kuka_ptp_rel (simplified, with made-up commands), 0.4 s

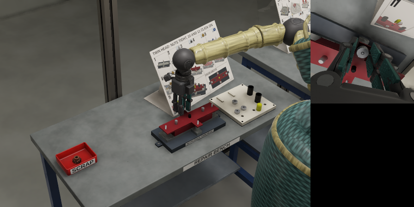R joints 102 41 81 112 -83 -86 -110, 674 -100 92, 0 -1 -100, 1 -100 1, 31. Torso joints 612. Base. Camera -318 967 1211, 59 -54 -60, -68 -73 0

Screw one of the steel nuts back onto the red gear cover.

PTP_REL {A1 0.00, A2 0.04, A3 -0.02, A4 0.00, A5 -0.01, A6 0.04, A7 -0.28}
GRIP(1.5)
